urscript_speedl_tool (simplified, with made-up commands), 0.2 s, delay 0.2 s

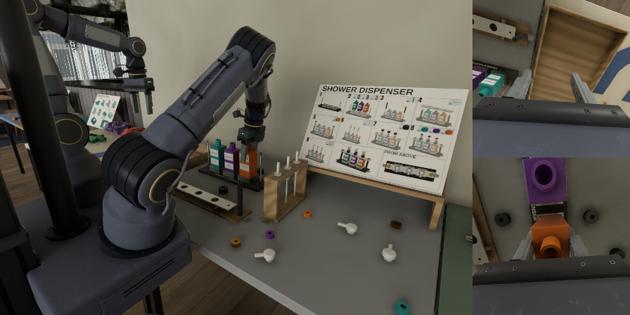R 39 335 920, -14 98 12, 63 0 77, 50. L -365 163 988, 0 100 0, -88 0 48, 66. Base. Camera 444, -1 35 94, 100 2 0

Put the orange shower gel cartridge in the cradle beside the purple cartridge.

right: speedl(in_tool([-0.001, 0.000, 0.004, 0.00, 0.00, 0.00]), a=5)
right: rq_move(165)
left: speedl(in_tool([0.000, 0.000, 0.000, 0.00, 0.00, 0.00]), a=5)
left: rq_move(102)
set_base([0.000, 0.000, 0.00])
